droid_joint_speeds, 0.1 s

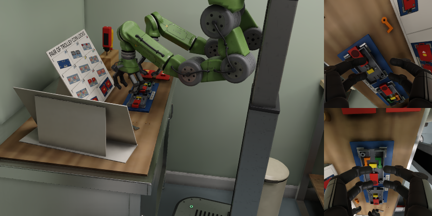R joints -6 -41 96 59 131 150 -60, 418 -111 75, -2 20 -98, -99 -16 -2, 21, tips 18 -19 130, 18 19 131, -18 19 131, -18 -18 131. L joints -13 -30 90 55 121 151 -72, 445 100 71, 1 -6 -100, 91 -41 3, 47, tips 18 31 131, 18 -32 131, -18 -32 130, -18 31 131. Torso joints 736. Base. Camera -38 1408 621, 22 -88 -41, -96 -27 6

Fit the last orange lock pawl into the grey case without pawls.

[0.00, 0.00, -0.01, 0.01, 0.01, -0.01, 0.01, 0.83, 0.000, 0.000, 0.000, 0.000, 0.000, 0.000, 0.000, 0.000, 0.000, 0.000, 0.000, 0.000, 0.24, 0.22, -0.13, -0.18, 0.07, -0.23, -1.38, 0.63, 0.000, 0.000, 0.000, 0.000, 0.000, 0.000, 0.000, 0.000, 0.000, 0.000, 0.000, 0.000, 0.003, 0.000, 0.000, 0.00]
